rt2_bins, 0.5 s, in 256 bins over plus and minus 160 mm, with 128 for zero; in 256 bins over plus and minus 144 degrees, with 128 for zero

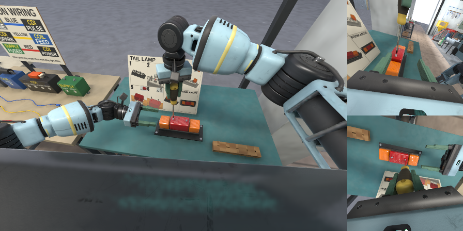R 451 28 262, -2 1 -100, -32 95 1, 32. L 420 113 147, 0 -99 -16, -100 0 0, 70. Base. Head 4 52. Camera 84 5 596, 61 4 -79, 6 -100 0

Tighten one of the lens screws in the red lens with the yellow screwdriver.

0 128 128 119 128 128 113 201 128 128 128 128 128 128 94 128 128 128 128 128
